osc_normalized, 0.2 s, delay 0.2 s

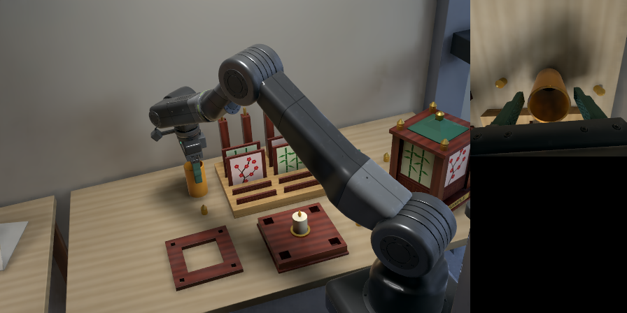R 677 291 80, 0 0 -100, 100 0 0, 80. Camera -479 452 899, 80 -20 -56, -31 -95 -10

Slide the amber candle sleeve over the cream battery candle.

[0.000, 0.000, 0.000, 0.000, 0.000, 0.000, 0.05]
